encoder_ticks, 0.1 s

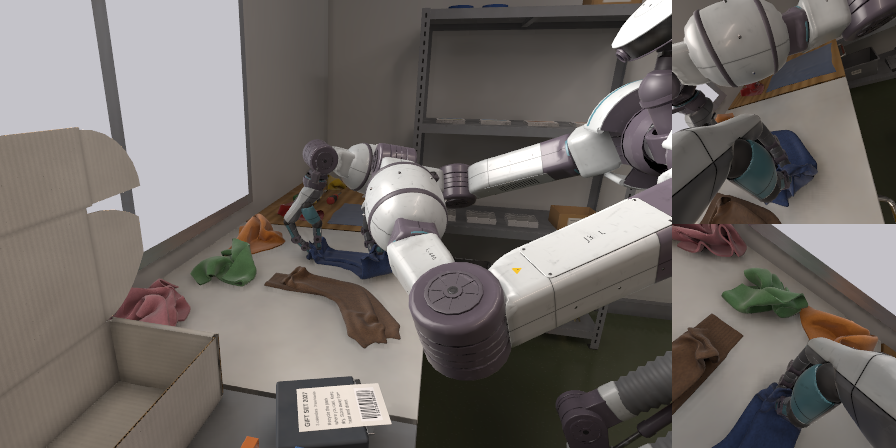R joints 91 30 -49 78 52 -96 33, 849 -191 837, -42 1 -91, 91 1 -42, 1, tips 22 48 152, 31 68 154, 6 70 153. L joints 95 25 -66 110 60 -77 18, 654 -110 882, -4 7 -100, -53 85 8, 0, tips 21 -52 151, 29 -71 154, 6 -69 153. Torso joints 375. Base. Camera 538 893 1273, 21 -93 -31, -97 -23 1
3084,2392,1493,2941,2639,959,2419,1,22,48,152,31,68,154,6,70,153,3123,2338,1295,3301,2733,1170,2249,0,21,-52,151,29,-71,154,6,-69,153,375,0,0,2048

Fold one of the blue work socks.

3088,2389,1491,2936,2637,954,2420,0,25,70,143,29,53,148,6,62,151,3134,2309,1290,3264,2740,1161,2243,0,24,-70,144,30,-56,148,7,-64,151,375,0,0,2048
